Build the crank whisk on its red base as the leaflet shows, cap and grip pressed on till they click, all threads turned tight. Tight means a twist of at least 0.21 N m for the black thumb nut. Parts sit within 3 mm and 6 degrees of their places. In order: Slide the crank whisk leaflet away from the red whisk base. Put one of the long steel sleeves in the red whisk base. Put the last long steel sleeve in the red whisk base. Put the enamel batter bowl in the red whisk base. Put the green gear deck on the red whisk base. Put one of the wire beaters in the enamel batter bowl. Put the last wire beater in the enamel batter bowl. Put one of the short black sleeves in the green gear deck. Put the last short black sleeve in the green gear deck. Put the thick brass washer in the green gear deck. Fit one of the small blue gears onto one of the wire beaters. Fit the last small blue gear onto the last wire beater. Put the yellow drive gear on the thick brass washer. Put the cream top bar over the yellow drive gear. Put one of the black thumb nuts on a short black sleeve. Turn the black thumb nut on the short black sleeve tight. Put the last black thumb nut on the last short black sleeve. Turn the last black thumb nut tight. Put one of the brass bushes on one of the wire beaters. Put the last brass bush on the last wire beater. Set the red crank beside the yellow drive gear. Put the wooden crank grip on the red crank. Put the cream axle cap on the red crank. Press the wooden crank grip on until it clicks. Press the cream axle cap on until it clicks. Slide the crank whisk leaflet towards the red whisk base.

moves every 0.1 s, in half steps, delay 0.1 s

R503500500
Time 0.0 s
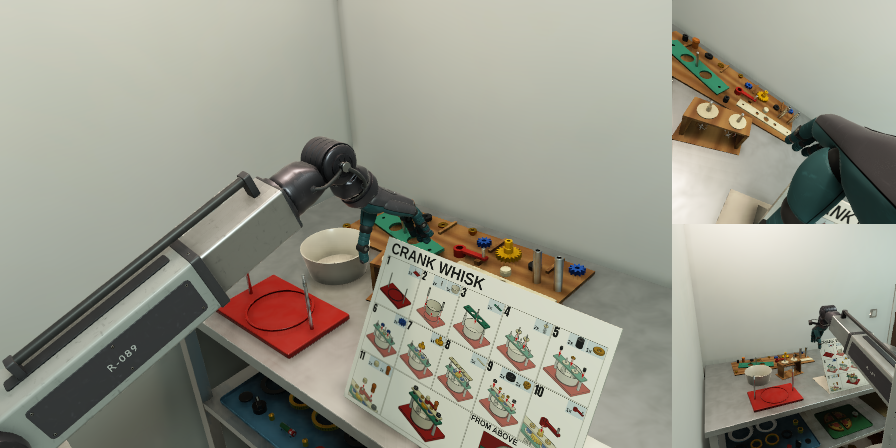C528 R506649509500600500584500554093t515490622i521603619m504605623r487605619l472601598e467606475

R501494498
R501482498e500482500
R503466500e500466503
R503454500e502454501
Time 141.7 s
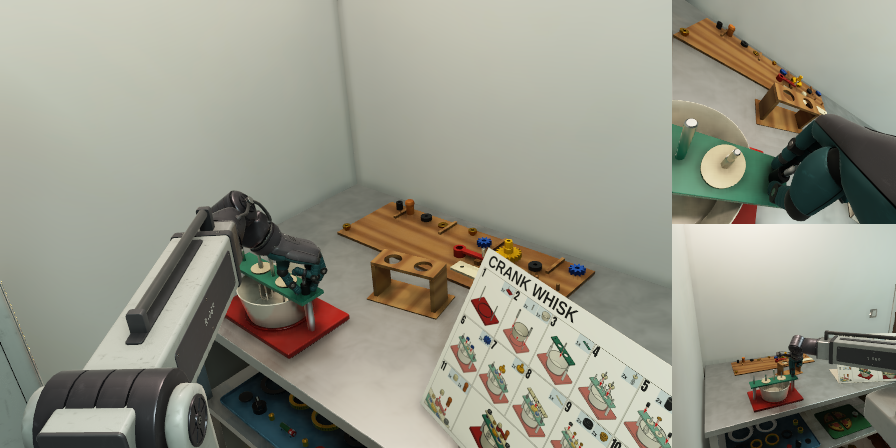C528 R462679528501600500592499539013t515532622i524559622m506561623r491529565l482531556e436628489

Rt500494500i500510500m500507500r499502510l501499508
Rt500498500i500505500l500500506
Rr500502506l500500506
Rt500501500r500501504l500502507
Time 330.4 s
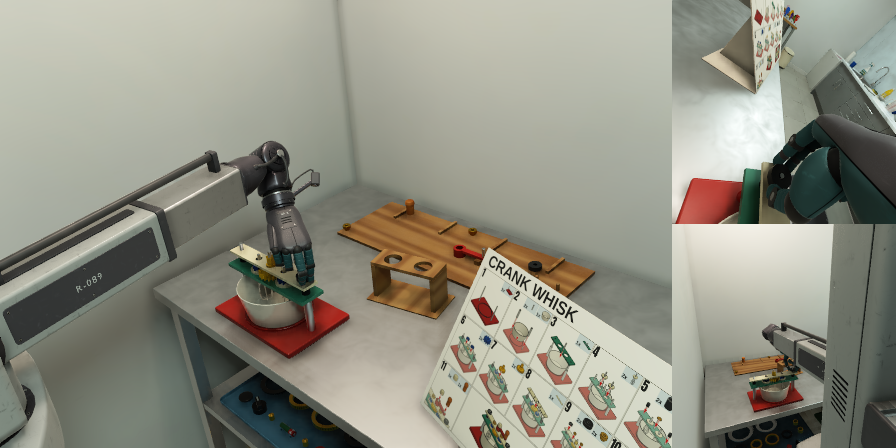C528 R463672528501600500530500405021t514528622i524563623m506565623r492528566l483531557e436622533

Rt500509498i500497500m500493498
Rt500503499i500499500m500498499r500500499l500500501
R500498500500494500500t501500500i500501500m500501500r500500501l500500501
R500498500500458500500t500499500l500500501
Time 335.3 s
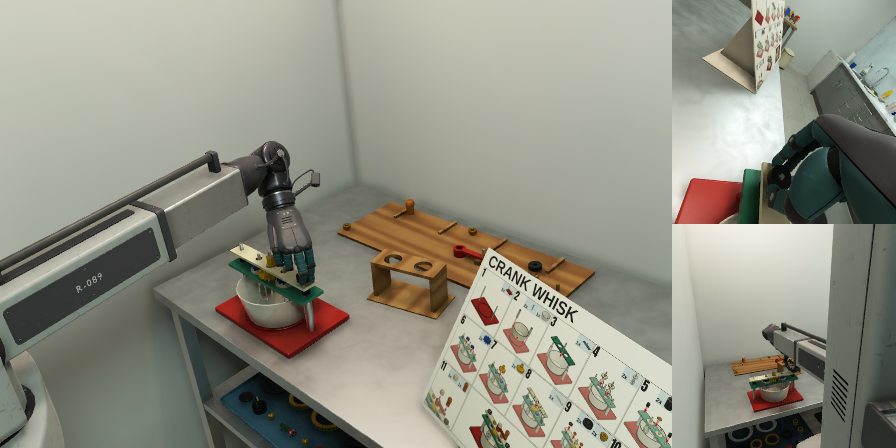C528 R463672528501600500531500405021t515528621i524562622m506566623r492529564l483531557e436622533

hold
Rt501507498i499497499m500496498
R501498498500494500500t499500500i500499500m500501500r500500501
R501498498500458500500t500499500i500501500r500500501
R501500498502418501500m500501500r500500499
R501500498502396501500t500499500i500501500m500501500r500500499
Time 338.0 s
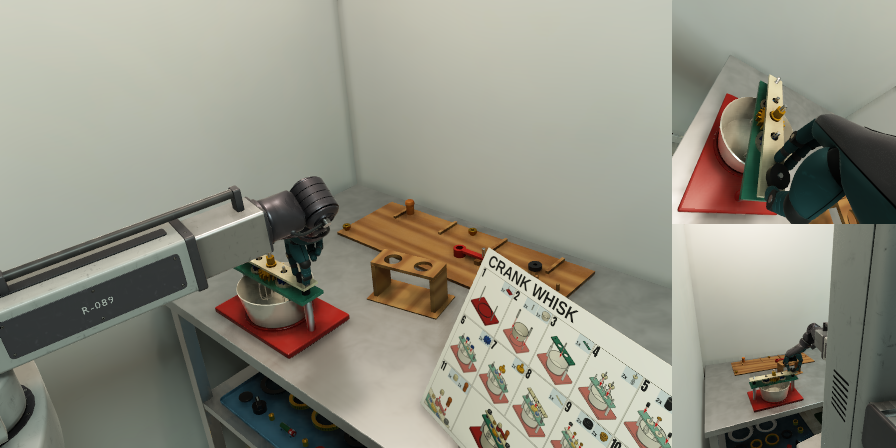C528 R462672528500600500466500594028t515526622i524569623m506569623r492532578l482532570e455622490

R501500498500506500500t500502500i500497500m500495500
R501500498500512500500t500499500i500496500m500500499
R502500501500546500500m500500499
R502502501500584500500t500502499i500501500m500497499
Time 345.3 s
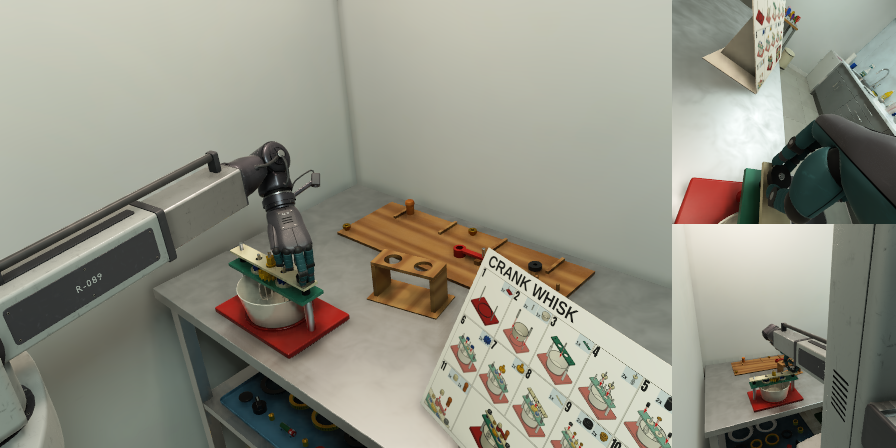C528 R463673528500600500531499405021t515528622i524562623m506566624r492528565l483531556e436623533

R502500501502416501500r500499500
R501500498500396500500t500499500i500501500m500501500
R501500498501392498500t499499500i500501500m500501500
R501500498501390498500t499497500i500503500m500503500
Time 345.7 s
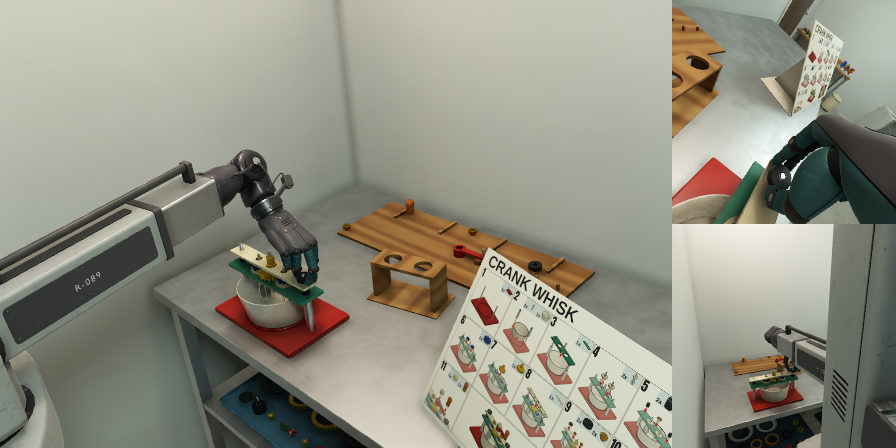C528 R463673529500600500579500439025t516526622i524564623m506567624r492527565l483531557e426623524

R501498498500390500500t499496499i499506499m500505499r500500503l500500502
R500500497500392500500t500497500i499506500m500503499r499502508l499500508
R501500498501390498500t500500499i500503500m500501499l500499508
R501500498503390500500t500502500i500501500m500499499r499502507l499501507
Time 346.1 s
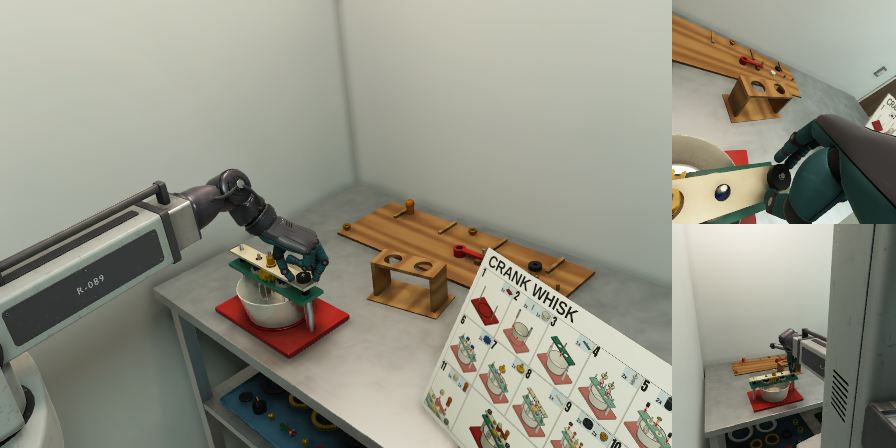C528 R462673529499600499599501514033t515523622i524570623m506571623r492528570l483531561e420622505

R501500498503392500500r500502505l499502504
R503500497503392500500m500499500r500502504l500501506
R503498497503392500500t500501500
R503498497503390500500r500501502l500500504
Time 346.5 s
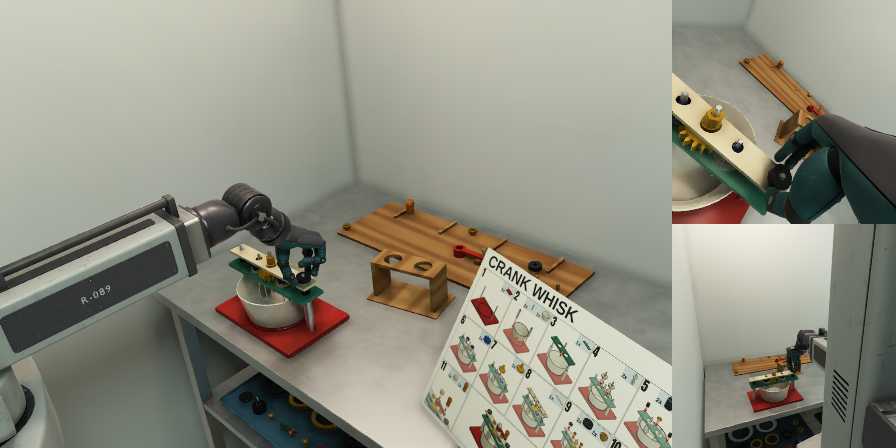C528 R462673529500600499559501581031t515525622i524570623m506570623r492531577l482532568e428623489

R503500497502390501500
R503500497502390501500
R504498498503398503500
R504498498502436504500
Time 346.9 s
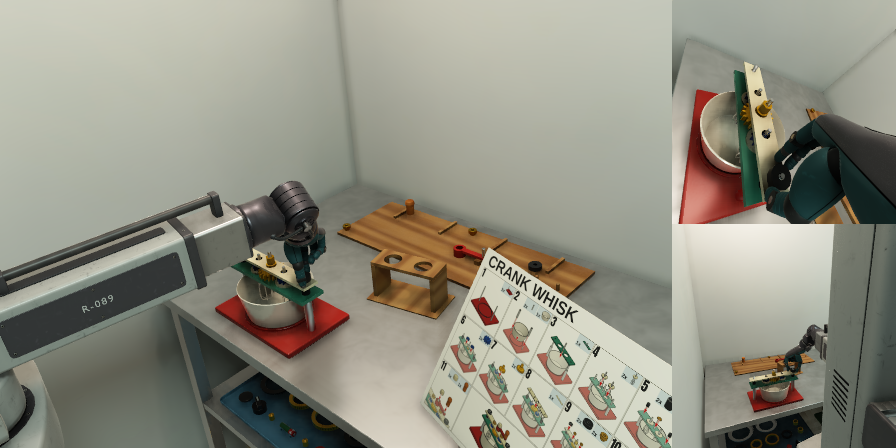C528 R462672528501600500484500599030t515525622i524570623m506570623r492531578l482532570e447622487

R503500500500476503500
hold
hold
R503500500500502500500t500501500i500498500m500498500
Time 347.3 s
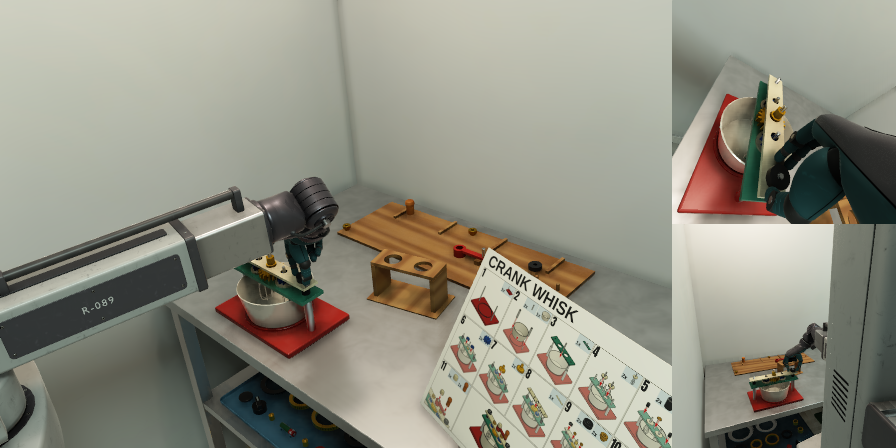C528 R462672528500600500465500594030t515525622i524570623m506570623r492531578l482532570e455622490

R503500500500504500500t500505500i500495500m500495500
R501500498500506500500i500495500m500495500
R501500498500510500500t500499500i500495500m500495500
R503500500500534500500t500499500i500494500m500499500
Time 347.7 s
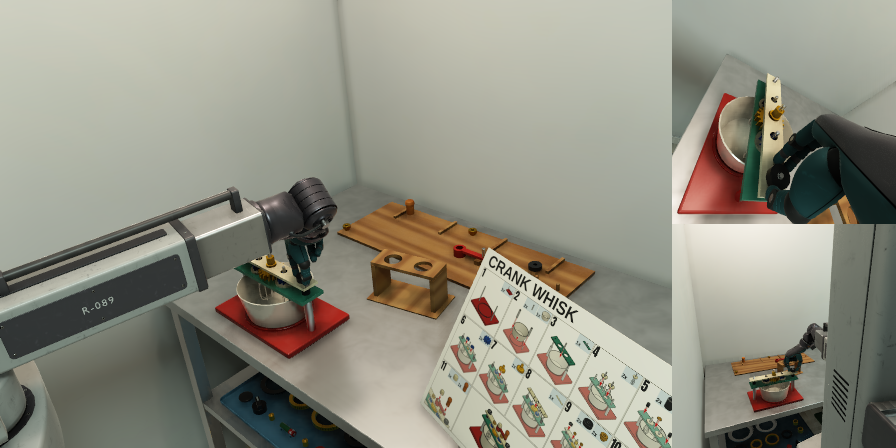C528 R462672528500600500469500595025t514527622i524566623m506567623r492531578l482532570e454622489

R502502501500562500500t501508498i499496499m500495498r500500499
R500500500500576500500t503523492i498491497m500490495r500499496l501499497
R501500498500578500500t505535485i497486496m499484493l502499496
R503500500500578500500t507536483i498484495m499483492r500499496
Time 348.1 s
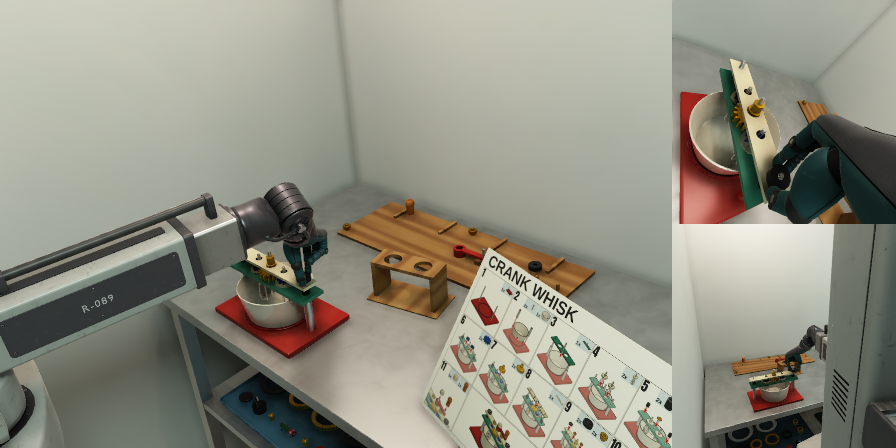C528 R462672528499600500513500599022t513527622i523564623m506565623r492531577l482532569e444623486

R502500501500578500500i498482495r500499496l502500496
R502500501500578497500i498482494r500499496l501499496
R503498503500578497500r500499496
R503500503500576500500r500499496l501499496
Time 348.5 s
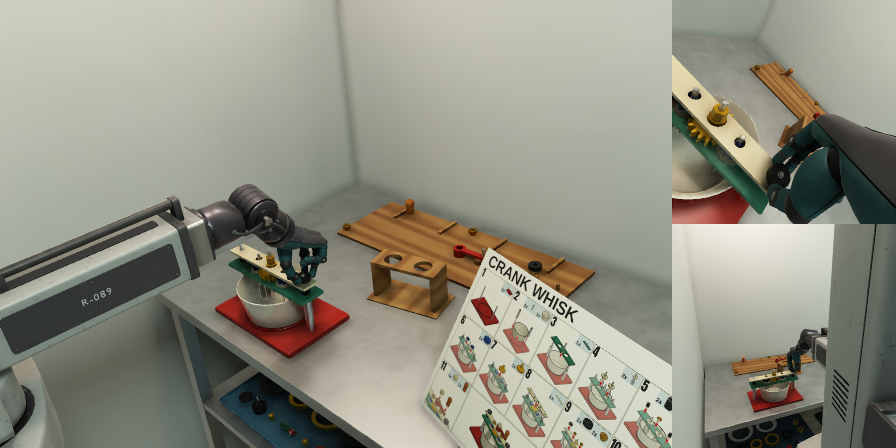C528 R462673528499600500564500577020t514529621i525564623m506564622r492530572l483531563e431623488

R503500503500578500500r500499496l501500496
R504498501498578499500
R504498501498578499500r500499496l500500498
R504498501498578499500
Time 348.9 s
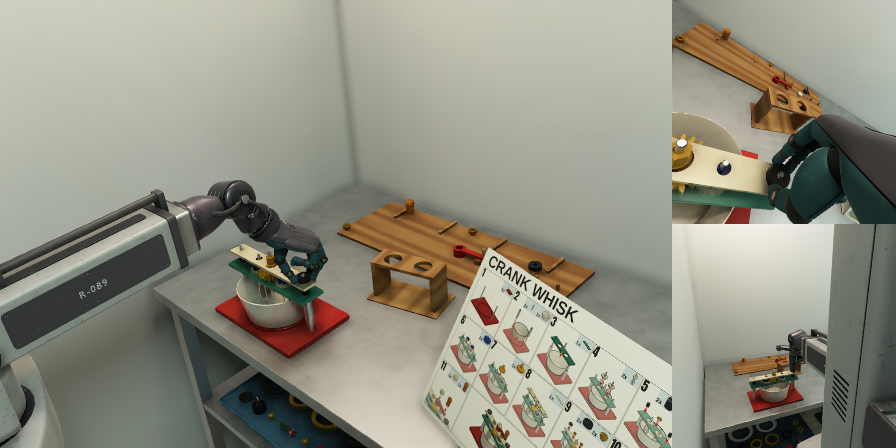C528 R463673528499600500595501530020t513529622i525563623m506564622r492529569l484530559e422623496

R504498501498578499500r500500496l500501498
R504498501498578499500
R506498499500578500500
R506498499500580500500t509534483r500500497
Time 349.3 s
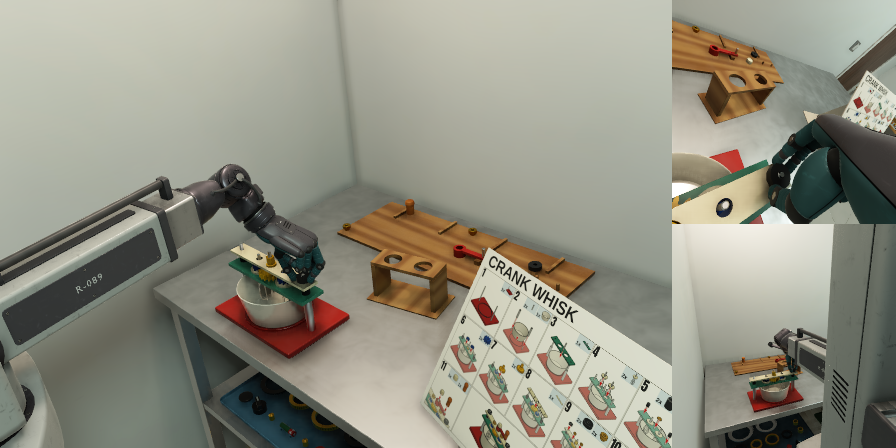C528 R463673528500600501597500474020t512529621i525563623m506564622r492529565l483531557e420623510

R506498499498578499500
R506498499497578500500
R504498498499578502500
R504498498499578502500
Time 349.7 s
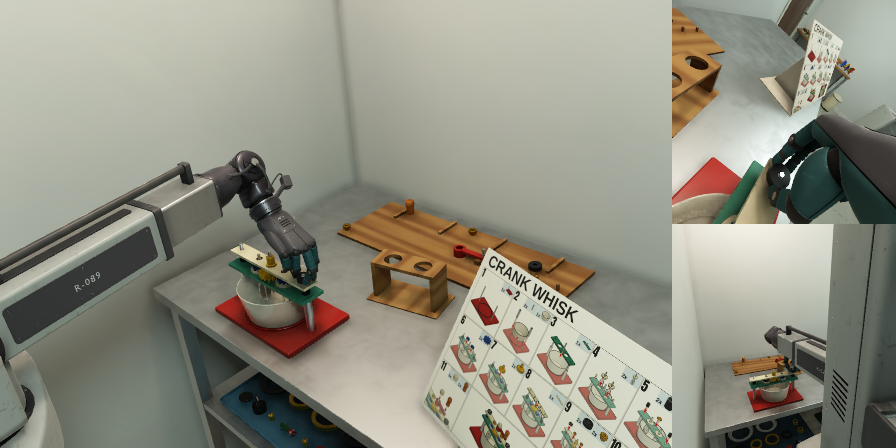C528 R463673528500600501568500426020t512529621i525563622m506564622r492528564l483531556e426623524

R504498498499574502500
R504496498499548502500
Rt512535483i496482494
hold
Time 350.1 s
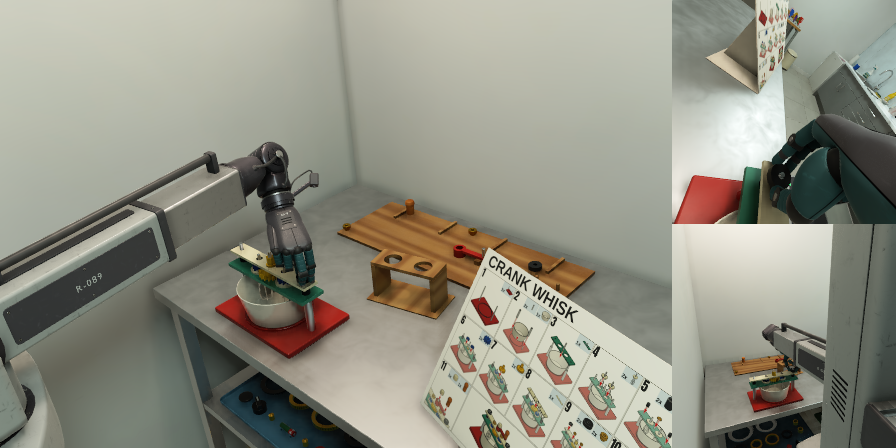C528 R463673528500600500532500405020t510529621i525563622m506565623r492528564l483531556e435622533

R503498497500502500500
hold
hold
Rt506527488i497488496m500486494
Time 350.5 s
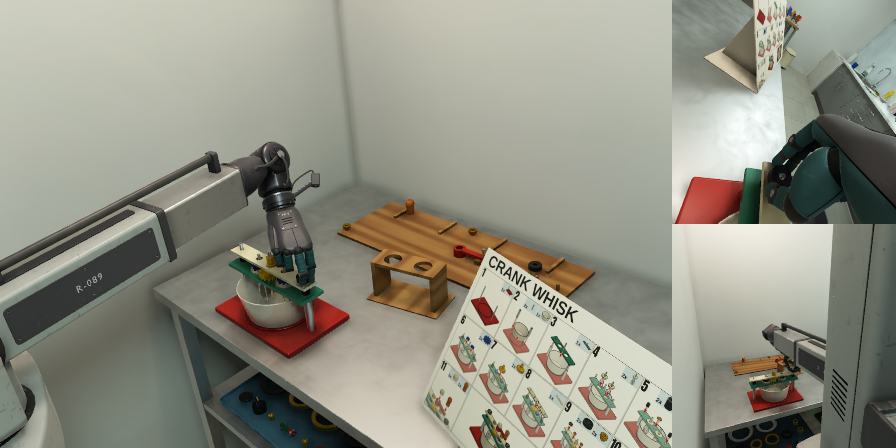C528 R463673528500600500531500405019t517529622i524562622m506565623r492528564l483531556e436623533

Rt502509497i499496499m500495498r500500499
R501496498500502500500t499500500i500501500m500501500r500500501
R501498498500496500500t499499500r499500500
R501498498500458500500i500501500m500501500r500500499
R501498498500418500500t500500499m500501500r500500499
R501498498500396500500t500498500i500503500m500503500
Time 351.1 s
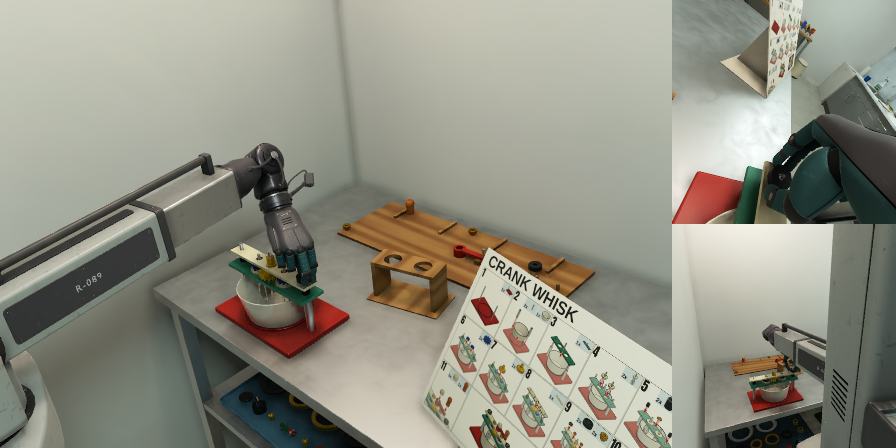C528 R463673528500600500550500413024t516527622i524564623m506567623r492528565l483531556e433622531

R501500498500392500500t499495499i500505500m500505500r500500503l500499504
R501500498500392500500t498497500i500506500l499500505
R500500500501392498500t499499500m500501500r499502509l499501510
R500500500501390498500t499502500i500501500m500499500l500500507
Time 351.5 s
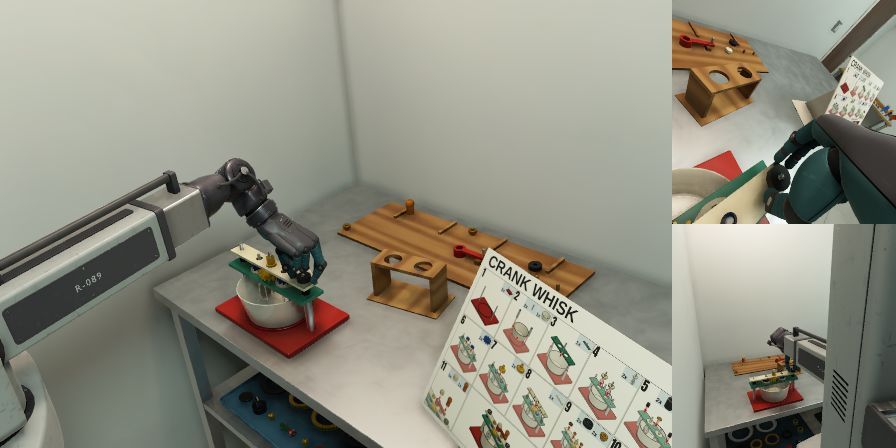C528 R463672529499600500597501474033t515523622i524570623m506572623r492528568l482531560e422622515

R500500497501390498500t500502500m500498500r499501505l501500506
R500500497503392500500r500501503l500500504
R501500498503392500500r500501503l500501503
R504500498503392500500r500501503
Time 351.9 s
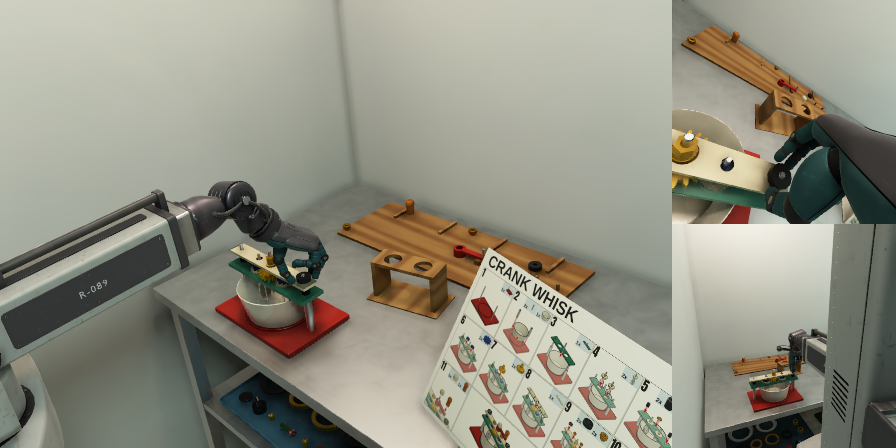C528 R462673529499600499586501551030t515525622i524570623m506570623r492530575l482531567e422623496

R504500498503390500500l500501502
R503498497502390501500l500501502
R501498498502392501500l500501502
R503500500502390501500
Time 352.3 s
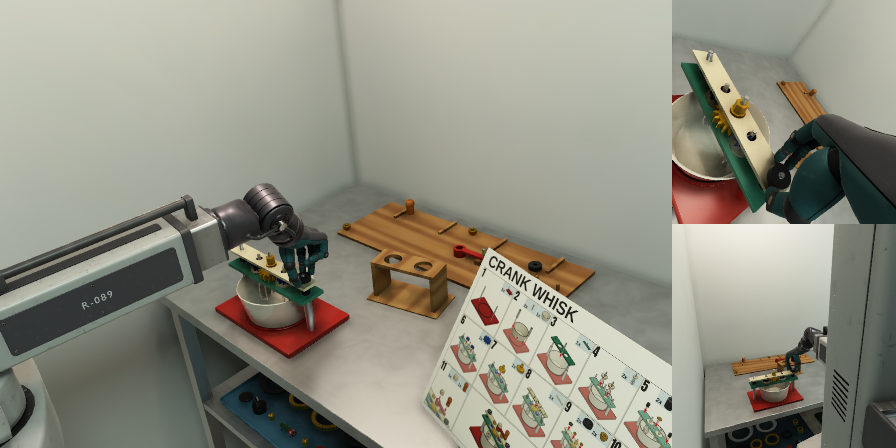C528 R462672528500600499524501597030t515525622i524570623m506570623r492531578l482532570e436622486

R504500498502398501500
R504498498502436504500
R501500498502476504500
R501500498
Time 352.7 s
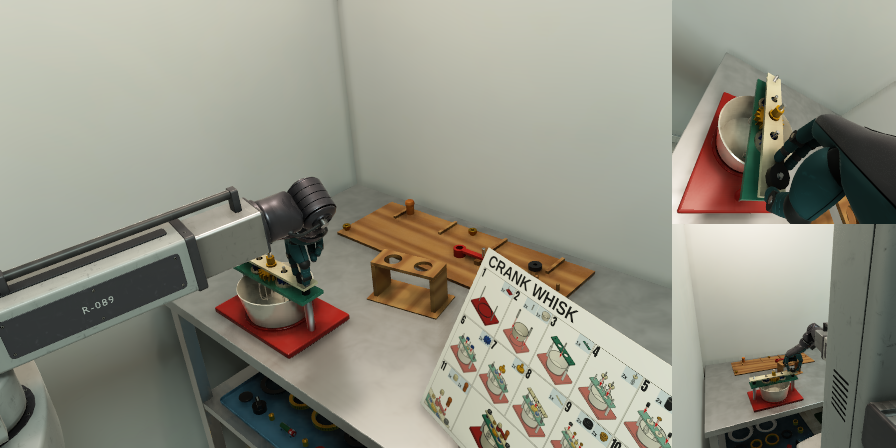C528 R462672528500600500467500594030t515525622i524570623m506570623r492531578l482532570e454622489

hold
hold
hold
R502500501498502499500t500503500m500496500
R502500501498504499500t500504500i499498500m500495500
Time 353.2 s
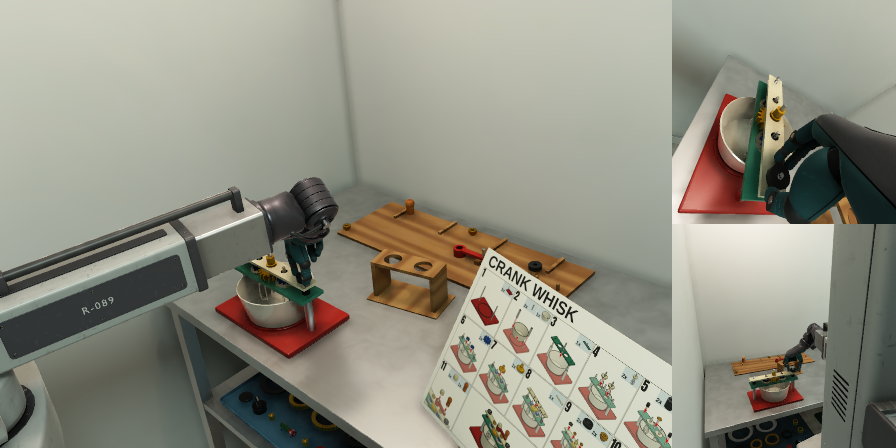C528 R462672528500600500467500594030t515525622i524570623m506570623r492531578l482532570e455622489

R502500501500504500500t500504500m500495500
R503500500500510500500t500499500m500495500
R503502500500536500500i500498501m500499500
R500502500500562500500
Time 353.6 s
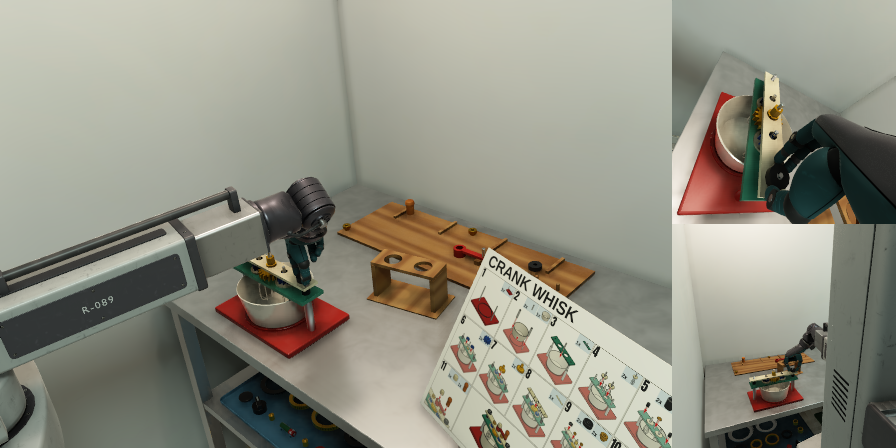C528 R462672528500600500474500597026t515526622i523568623m506565624r492531578l482532570e453622489

R500500500500574500500i500496500m500500499
R503500500500576500500i500493499
R503500500500578500500i500492499
R503500500501578498500t500506499i500497499m500497499
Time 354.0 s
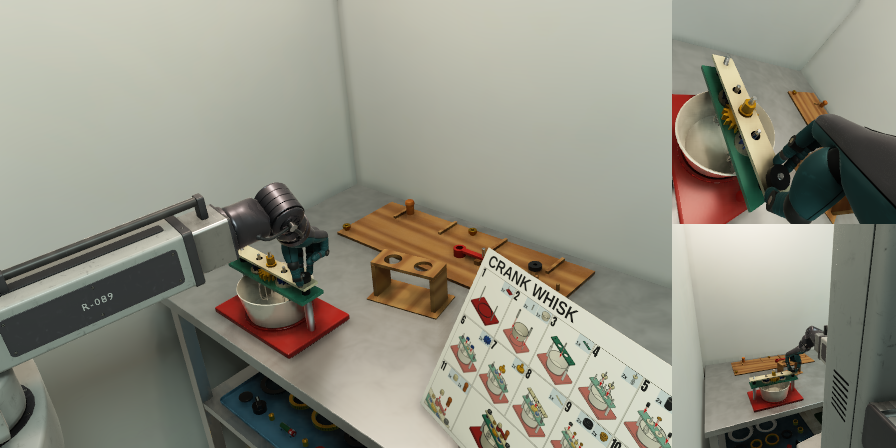C528 R462673529499600499527501596025t515524622i524564623m506566623r492531578l482532570e441622486

R504500498500578497500t502520494i498491498m500490497r500499497l501499498
R504500498498576499500t503531487i497485495m499484493r500499496l501499496
R504500498500576500500t505533485i497482494m499481492l502499496
R505500497501578498500t507533485i497482494m499479491r500499496l502500496
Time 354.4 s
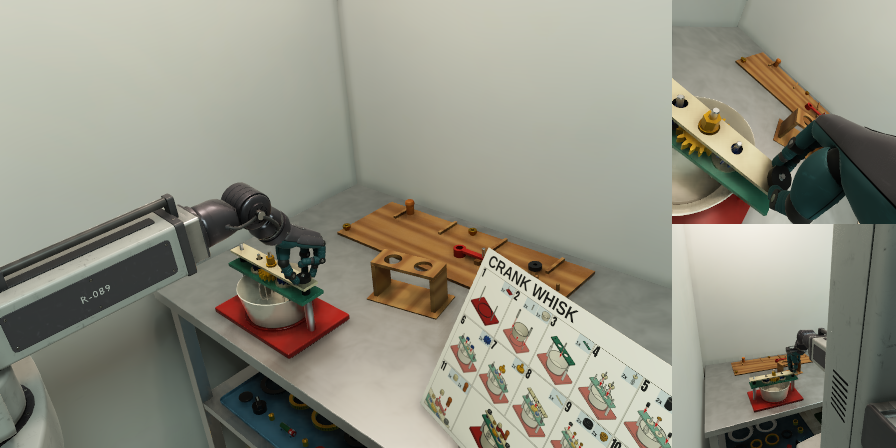C528 R462673529499600500574501567020t511528621i524560622m506566623r492530576l482532567e428622490

R505498497498580499500t510533485r500499496l502500496
R505498497498576499500t511533485i496484495m498478490r500499496l501499496
R505498497500558500500t513533485i496485495m495477489r500499496l501499496
R505498494500538500500t515534484r500499496l500499496
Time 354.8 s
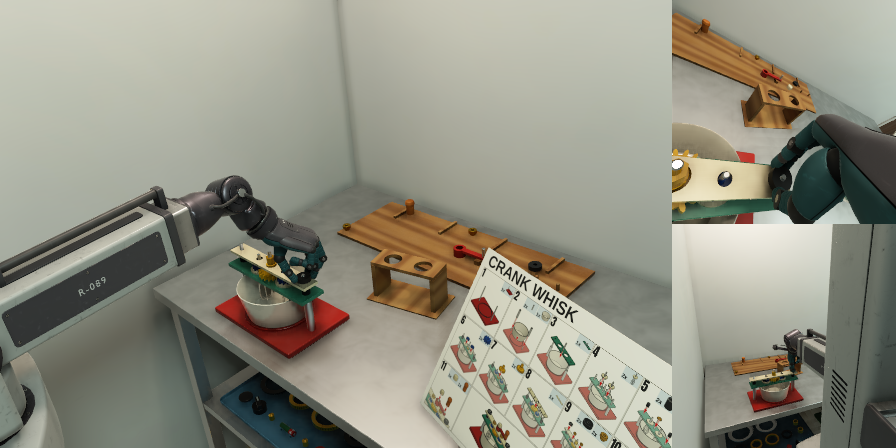C528 R463673529500600501598500519018t507529621i525558622m511566623r492529572l484531562e420623499

R501500498500492500500t517534484r500499496
Rt517535483m504483492r500499496l500500498
Rm506485493r500499496l500501498
Rt513535483i496484494r500500496
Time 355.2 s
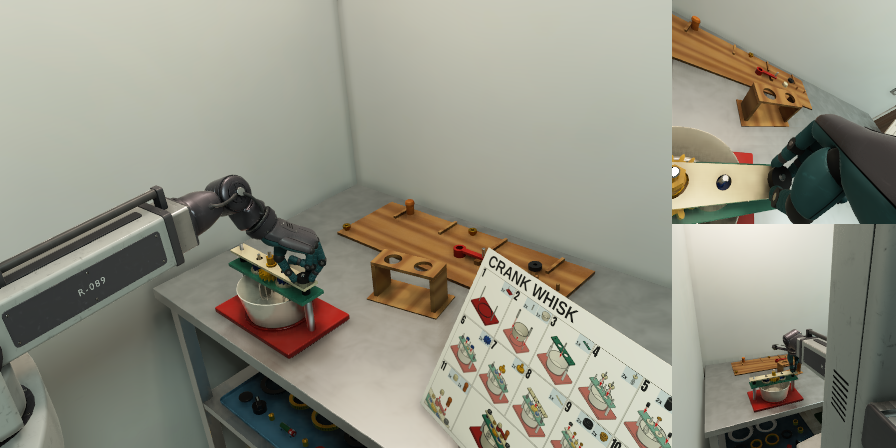C528 R463673529500600501598500519017t512528621i525559622m502562622r492528568l483530559e420623500

R502500501
R502500501500508500500t512534483i495482493m500482491
R503500503500536500500
R503500503500564500500i495481493r500501498
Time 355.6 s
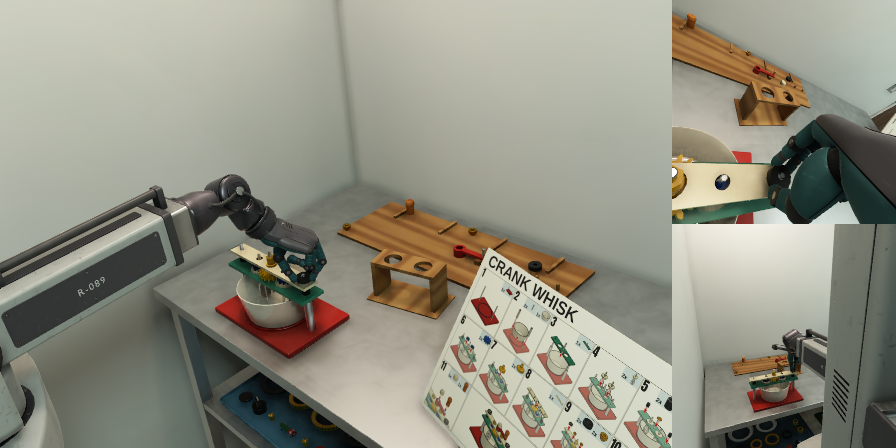C528 R463673529500600501599499514018t512529621i525561622m505564623r492528565l483531557e420623501

R503500500500576500500
R503500500502576501500
R504498498500558503500t516533484i496482494m501479490r500500498
R501500498500500500500t519533484
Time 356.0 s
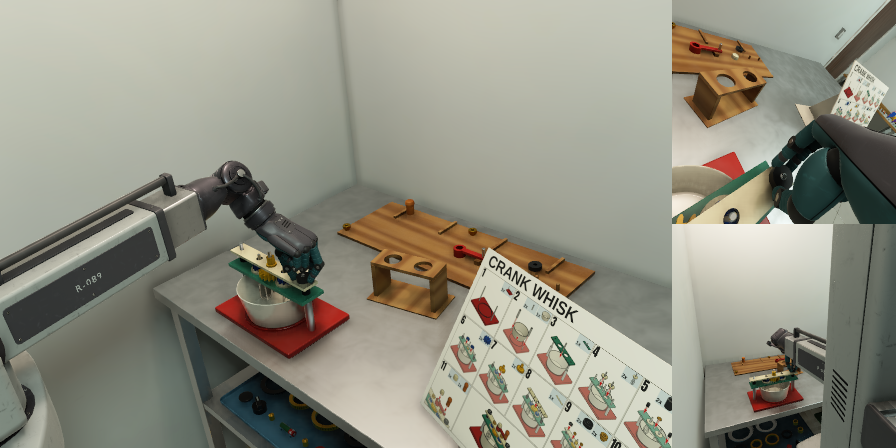C528 R463673530501600501593500464018t507530620i524559622m505566623r492529565l483531557e420623513

Rt522533483m500477489
hold
R503500500
Rt519534482i495481493
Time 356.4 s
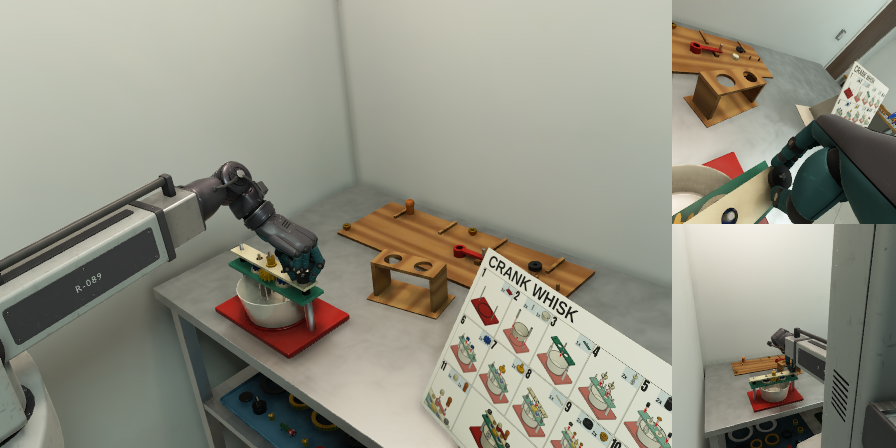C528 R463673529501600501595499470020t510529621i525561623m510566623r492529564l483531557e420623513

hold
R502500507500510500500
R502500507500524500500t518536482m494477489
R502500507502528501500
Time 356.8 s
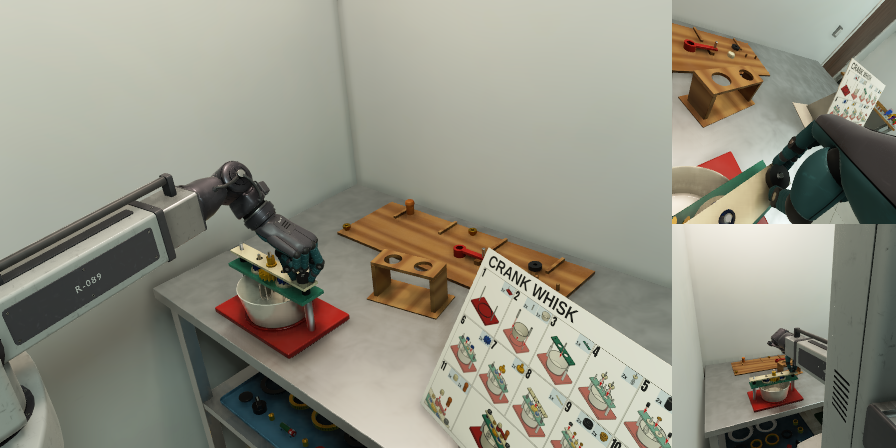C528 R463673528501600501594499465021t511528621i523562623m511565623r492529564l483531557e420623513

R503500500500496500500
Rt508530485m499478489
Rt491511496m500482492
Ri499483494
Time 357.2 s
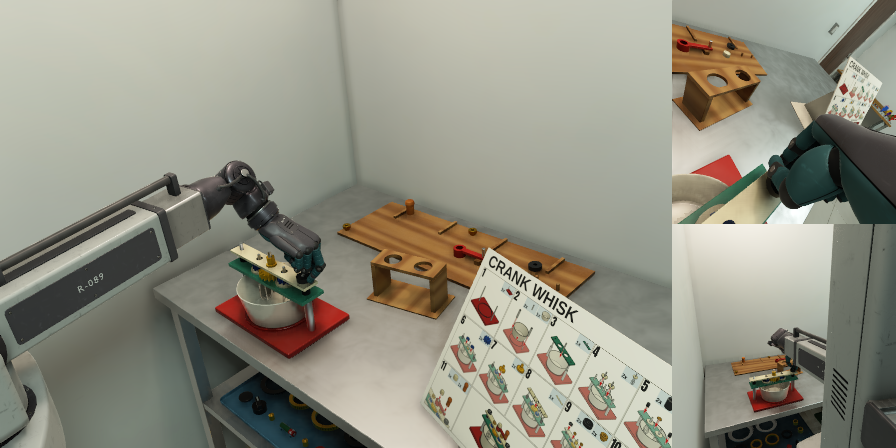C528 R464673528502600501593499464000t530553611i521557622m507559621r492529564l483531557e421623514

hold
Rm501483492
R487498500t491503499i498488496m502488494r499500502l500500502
R483498502499502504500t489488505i499501499m503499498r499501506l500500508
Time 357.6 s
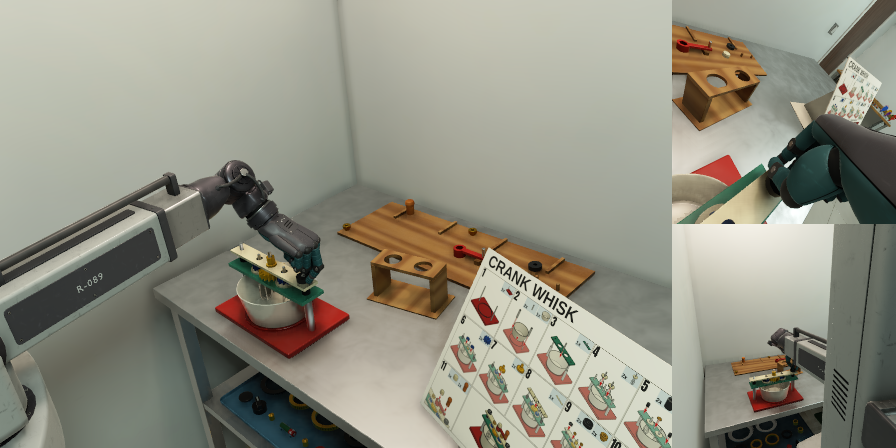C528 R464673528502600501593499464000t529552614i524558622m502558622r492529564l483531557e421623514

R483498502t487475508i500510501m503509500r499502513l500501509
R486500501499496502500t486471509i500510501m502509500l499501511
R490502500499462502500t486465510i500509500m502507499
R496506499499422502500t485466508i500506500m502504500r500501503l500501505
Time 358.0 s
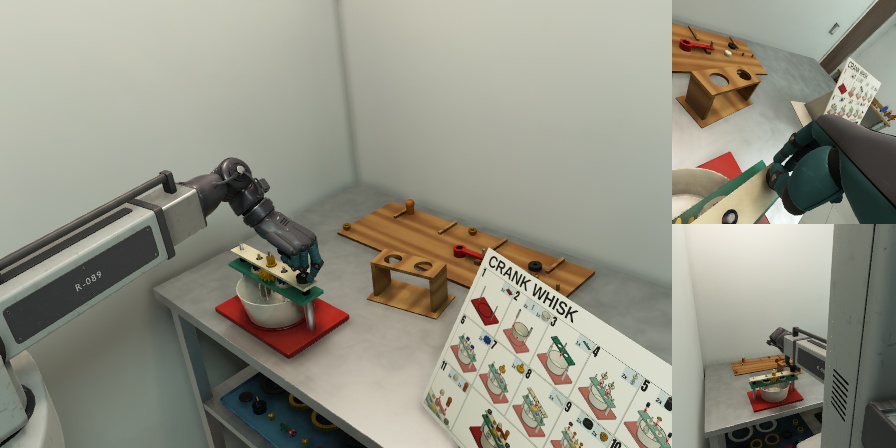C528 R462671529501600500595499467009t522544615i524568623m505569623r491530576l482532567e420622515

R498510499499400502500t487466507i500502500
R497512497499396502500t487467505i500499500m500499500
R497512497500394500500t490472504l500500501
R500502500502394501500t503504500
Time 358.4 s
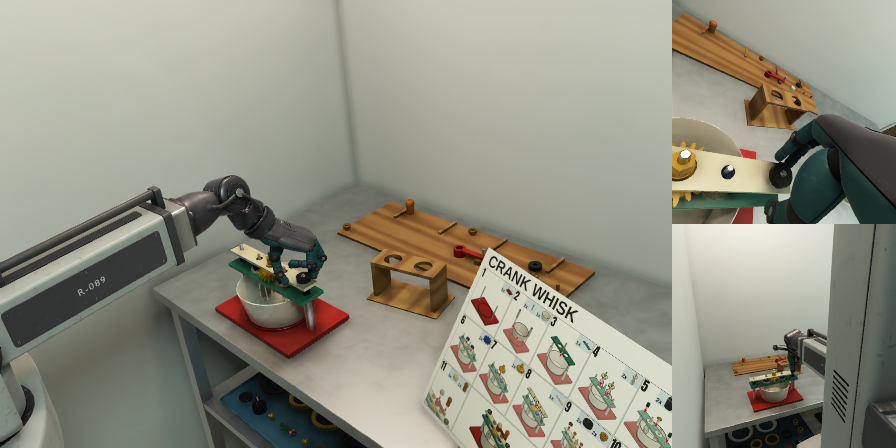C528 R461672529500600499593501537045t509511623i524571623m507572623r491531579l482532570e420622499

R501498498502396501500t507515500m500497500
R501498498503396500500t507516500
R501500498503394500500m500497500
R503500500502394501500
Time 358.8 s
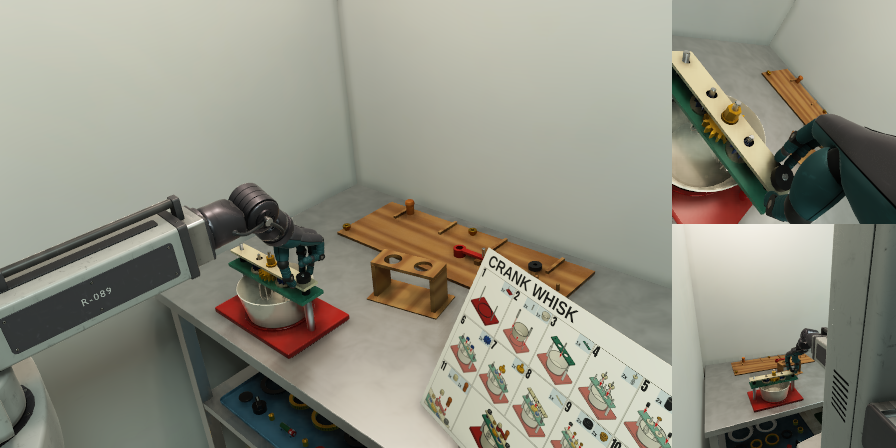C528 R461672529500600499542501591033t514523623i524570623m506570623r491531579l482532570e431622487

R503498500503394503500
R504498498503400503500
R504500498502434501500m500501500
R503500500500472503500t500501499
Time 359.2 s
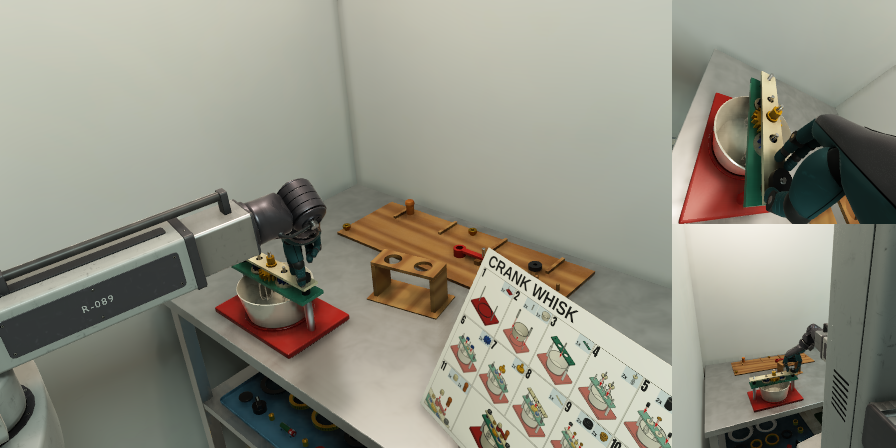C528 R461672528501600500471500596030t515524623i524570623m506568623r491531579l482532570e450622488

hold
hold
R506500499500502500500m500498500
R508500499500504500500i500496500m500495500
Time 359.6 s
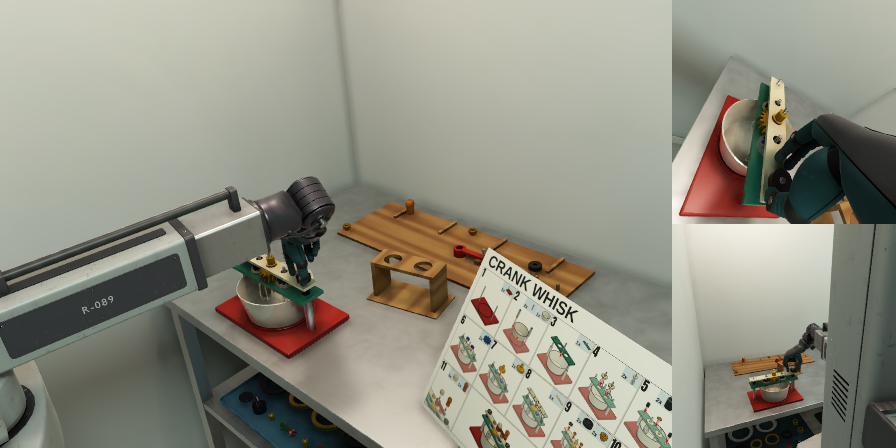C528 R461672528500600500466500594030t515524622i524570623m506569623r491531579l482532570e453622490

R508500499500506500500m500495500
R506500499500512500500t500500501i500496500m500495500
R503500500500536500500i500496500m500494500
R502500501500560500500i500496500m500499499
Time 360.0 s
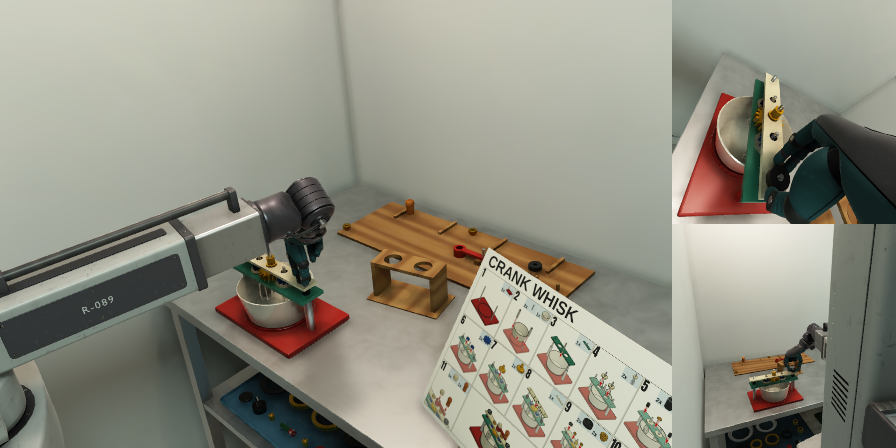C528 R462672528500600500474500596026t515525622i524566623m506565623r491531579l482532570e453622489

R501500498501574498500i500496500m500500499
R501502498501578498500t500500499i500495499
R503500500500578500500t500504499i500499500m500498499
R503500500498578499500t501517495i499494498m499491497r500500497l501500499
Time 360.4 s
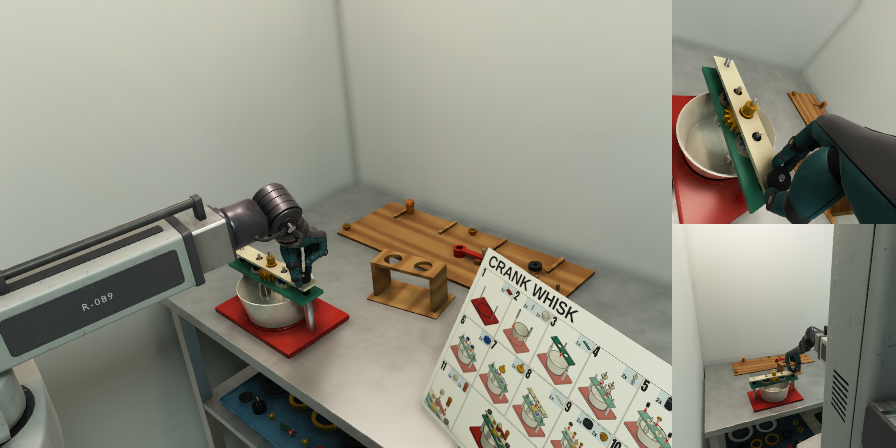C528 R462672529499600500527500596025t515524622i524562623m507566623r491531579l482532570e440623486

R504500498500578497500t503529490i498488497m499484494r500499496l501499496
R504500498501578498500t505535484i497482494m499480491l502499496
R504500498500578500500i497484495m499479491r500499496l502499496
R505500497498578499500t510533484m498477490r500499496l502500496
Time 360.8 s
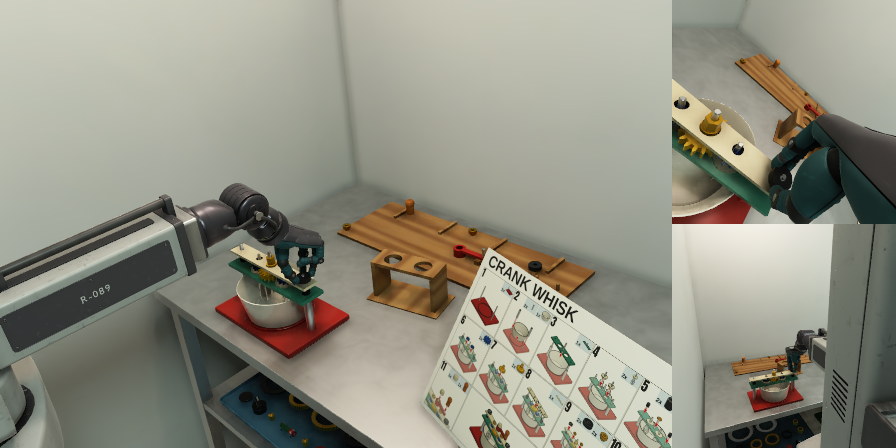C528 R462672529499600500575500567018t510529621i524559622m508566623r492530575l483531567e427623489

R507500495498578499500t513533484m496476489r500499496l501499496
R507500495498576499500t517533484i497488496m495475488r500499496l501499496
R503500497500472500500t520533484m496473487r500499496l500499496
Rt523532484m503476488r500499496
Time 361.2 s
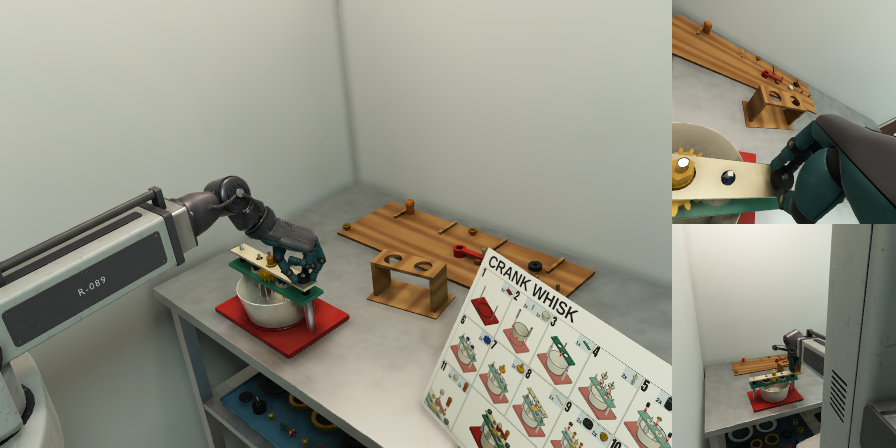C528 R462673530500600500596500526014t502531620i525555621m502567624r492529571l484530562e420623499

Rt522533484i496489496r500499496l500500498
Ri495485495r500499496l500501498
hold
Rt510518494i498492498m503488495r500500499
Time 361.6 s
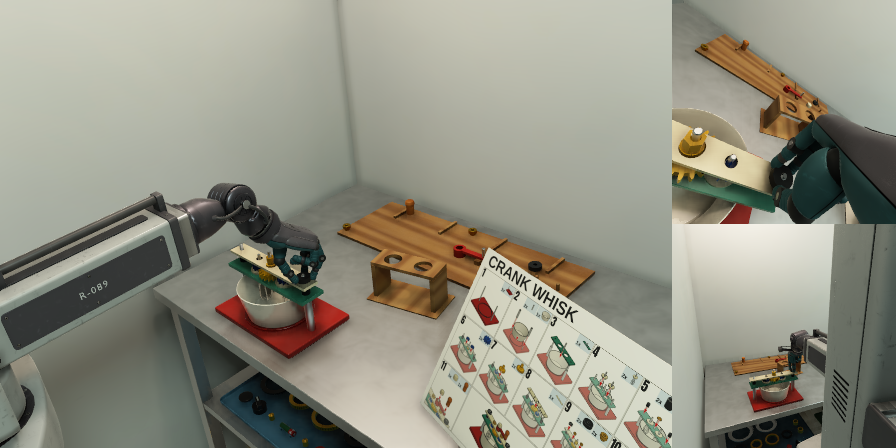C528 R462672529500600501587500549016t508530621i525558622m501565623r492528567l483531558e422623494

R501500498t500501500i501500500m501500500r500500502l500500501
Rt501500500i501501500m500501500
R500500497t501499500
R500488497i499501500m499500499l500499501
R500468497t501499499i499502500m500500499
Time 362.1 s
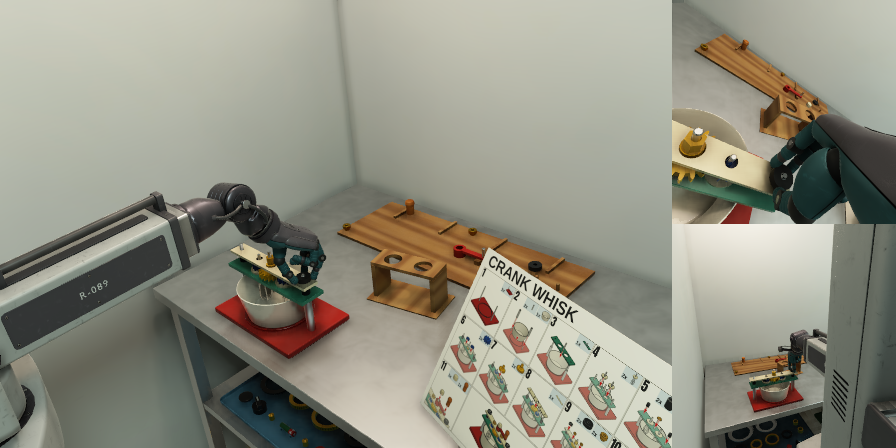C528 R461672529500600501587500549020t507529621i526559622m501568624r492528569l483531558e422623494

R501464498t501496500i499505501m500503499r500501500l500500501
Rt503494501i499511501m502507500r500502504l500501505
Rt505494501i499511500m503507500r500502505
Rt505497501i499507500m503504500r499502506l499502509
